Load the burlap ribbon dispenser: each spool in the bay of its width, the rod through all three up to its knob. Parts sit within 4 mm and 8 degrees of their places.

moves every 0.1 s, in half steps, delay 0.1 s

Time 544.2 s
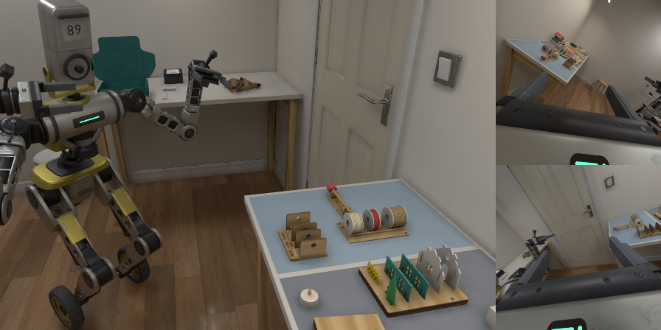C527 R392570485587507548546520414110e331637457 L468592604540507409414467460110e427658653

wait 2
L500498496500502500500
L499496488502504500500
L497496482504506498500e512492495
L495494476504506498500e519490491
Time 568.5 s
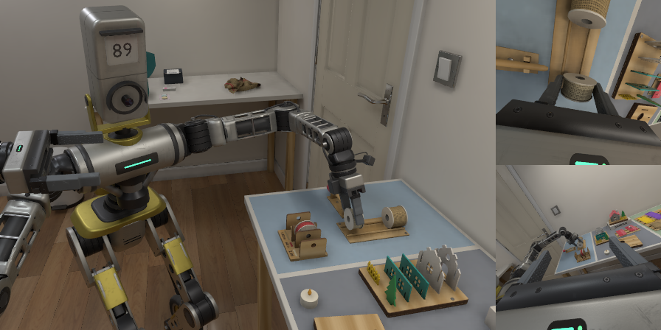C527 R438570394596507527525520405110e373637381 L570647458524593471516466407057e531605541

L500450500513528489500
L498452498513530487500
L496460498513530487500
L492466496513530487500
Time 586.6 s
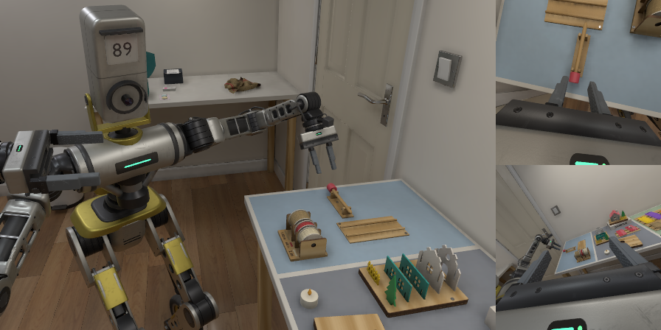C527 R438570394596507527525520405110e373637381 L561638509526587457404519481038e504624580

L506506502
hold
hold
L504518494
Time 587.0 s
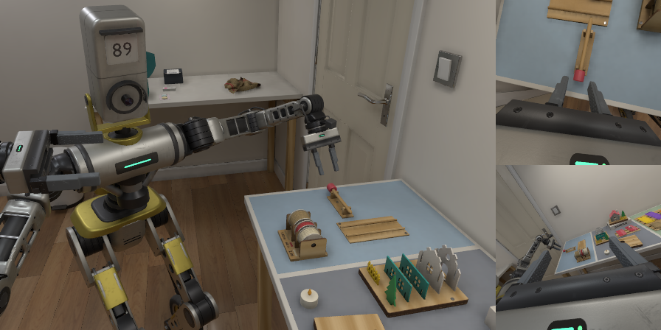C527 R438570394596507527525520405110e373637381 L563640511526587457404519481038e504624581

L509538490
L509548486
L509546486
L509540486
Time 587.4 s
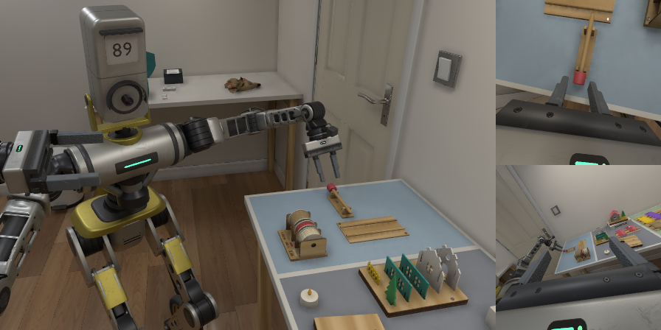C527 R438570394596507527525520405110e373637381 L564647509526587457404519481038e503624581

L509532488
L504520492
hold
hold
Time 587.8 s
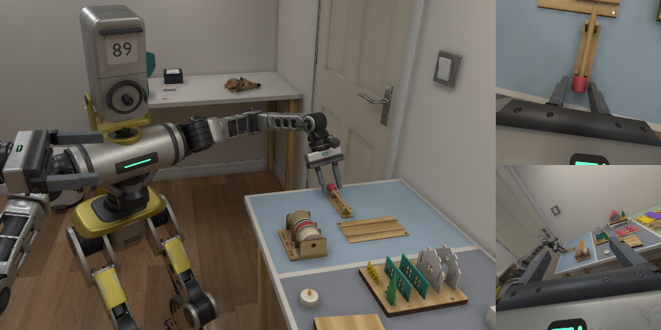C527 R438570394596507527525520405110e373637381 L566654506526587457404519481038e504623581

L500498500500502498475
Le500510498
L500500500500500500500
L500500500
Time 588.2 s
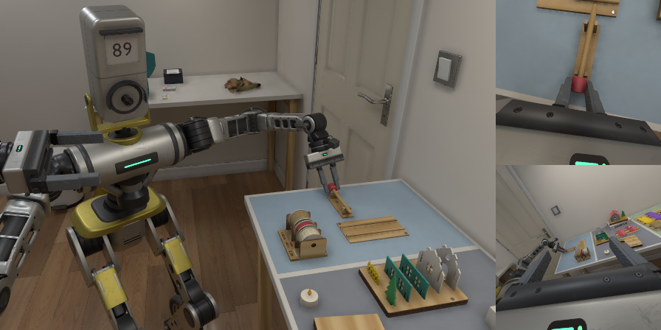C527 R438570394596507527525520405110e373637381 L566654506526587457404520481024e504624581

L500496500
L500482500
L496466500
L478450499500500502500
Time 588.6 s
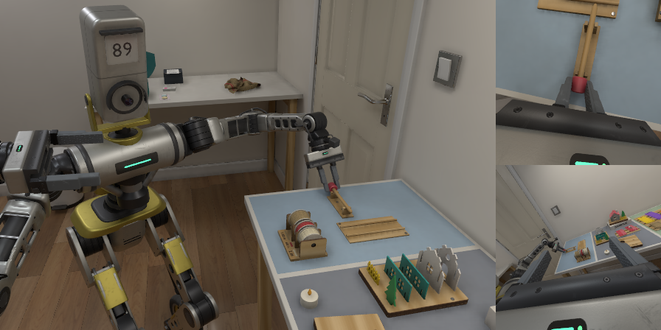C527 R438570394596507527525520405110e373637381 L566652506526587457404519481024e504624580

L456446495500500506500
L426470494497500510500
L402500492497500514500e471524514
L392514492497500516500
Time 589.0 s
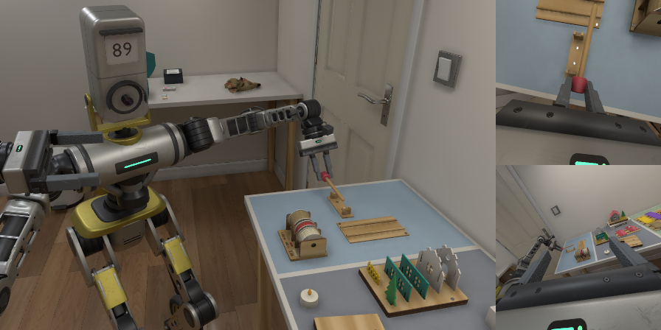C527 R438570394596507527525520405110e373637381 L553643506521588457403514481024e501626582

L393518488497500516500
L399520484497500516500
L411522481497502514500e473518510
L445520477497502510500
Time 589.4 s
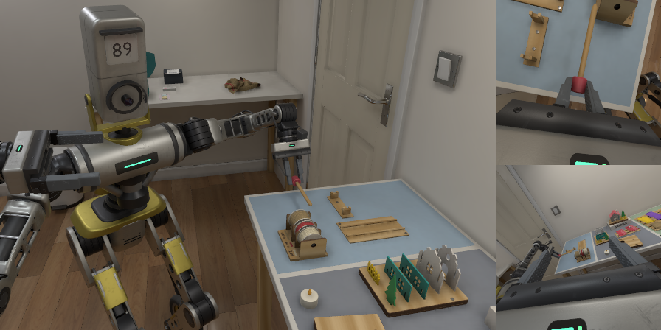C527 R438570394596507527525520405110e373637381 L534646503513588455402505480024e495629585

L477516475
L495510482
L498506492
L500502496
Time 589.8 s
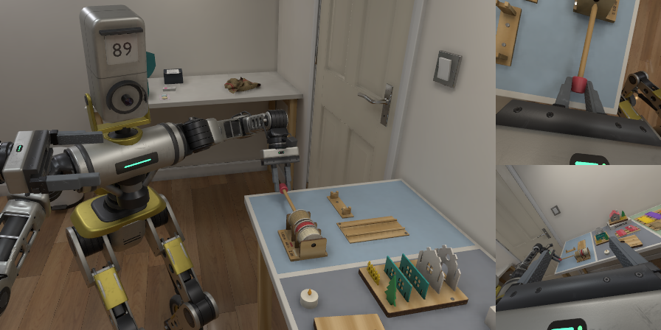C527 R438570394596507527525520405110e373637381 L526650499509589454402500481024e495629585

hold
hold
hold
L500500492
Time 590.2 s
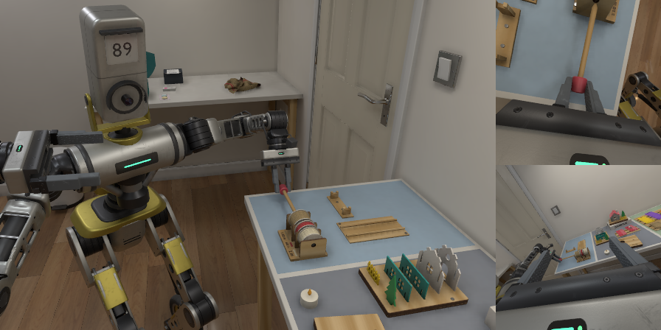C527 R438570394596507527525520405110e373637381 L526650498509588454402500481024e495629585

L503500482498498500500
L505500478
L505500480
L503500488
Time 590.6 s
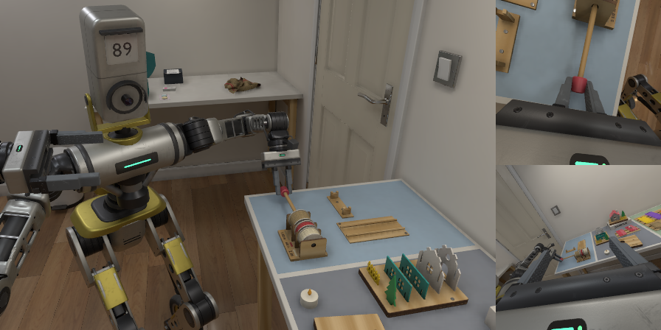C527 R438570394596507527525520405110e373637381 L527650494510588454402500480024e499627583

hold
hold
L503500484
L506500464
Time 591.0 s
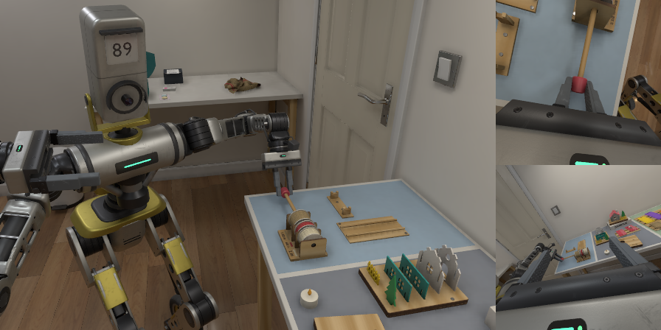C527 R438570394596507527525520405110e373637381 L527650493510588453402500480024e500626583

L509500452
L511498447
L511498445500500500500
L511500445
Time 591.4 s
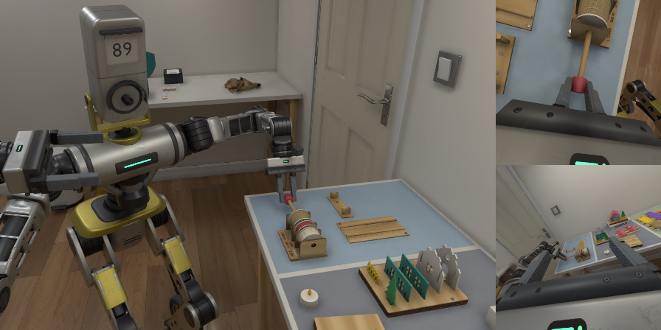C527 R438570394596507527525520405110e373637381 L529650483509588454402500480024e508621578

L513500445
L513500445
L509500452
L506500460
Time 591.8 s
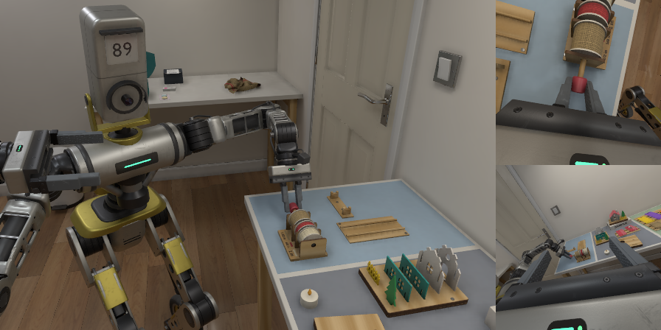C527 R438570394596507527525520405110e373637381 L532650470509588454402500480024e520612566

L508498468500500500500
L505500476
L503500486
hold
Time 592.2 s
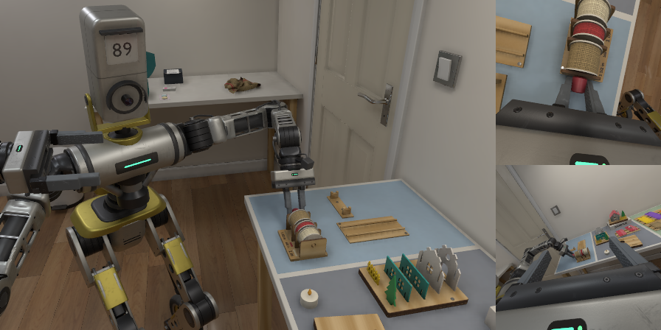C527 R438570394596507527525520405110e373637381 L533650464509588454402500480024e523610561

hold
hold
L500498498500500500518
hold
hold
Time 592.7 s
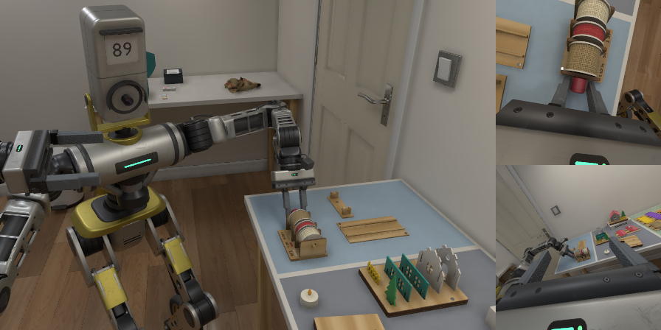C527 R438570394596507527525520405110e373637381 L533650464509588454402500480043e523610561

hold
L500492508
L497478518
L494454530500500500525
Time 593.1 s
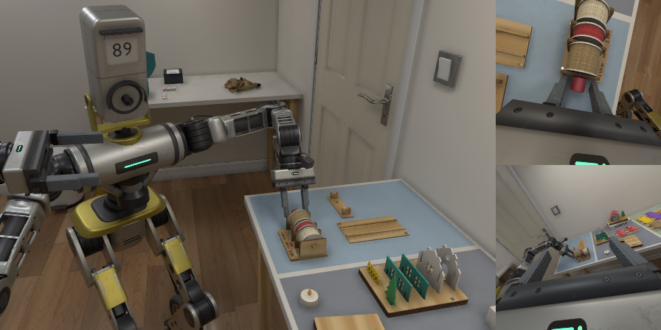C527 R438570394596507527525520405110e373637381 L532648466509589454402500480042e522610562

L492428542
L489414547500500500540
L489410547500500500530
L492422540502500500528
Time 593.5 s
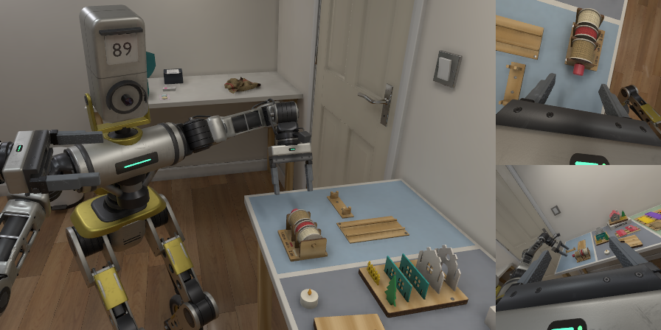C527 R438570394596507527525520405110e373637381 L531633474509588454402500480096e520611566

L494442528
L497466516
hold
L500498502
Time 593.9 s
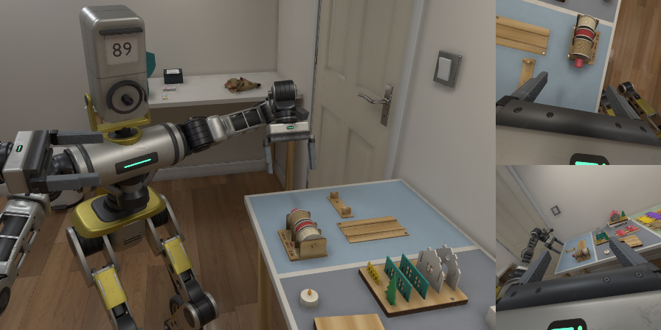C527 R438570394596507527525520405110e373637381 L530622480509589455402500480110e519610566

L500500500
hold
hold
hold
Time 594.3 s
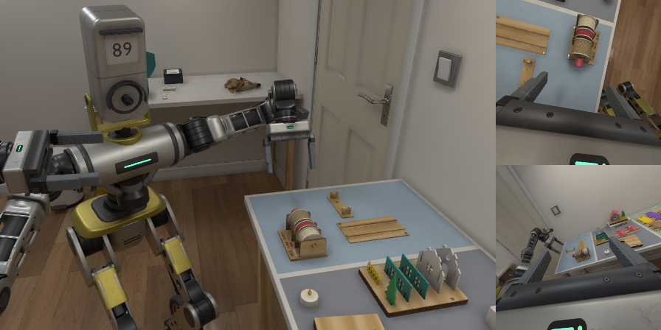C527 R438570394596507527525520405110e373637381 L530622480509589455402500480110e519610566

hold
hold
hold
hold
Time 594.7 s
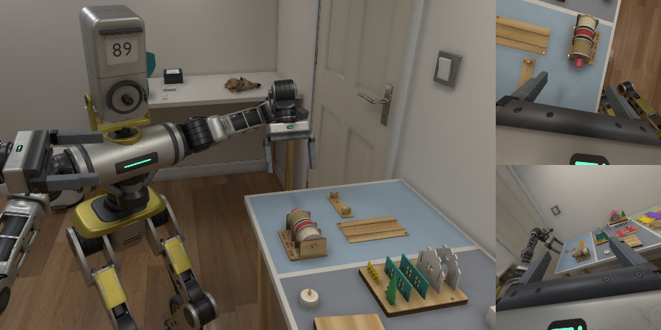C527 R438570394596507527525520405110e373637381 L530622480509589455402500480110e519610566

done
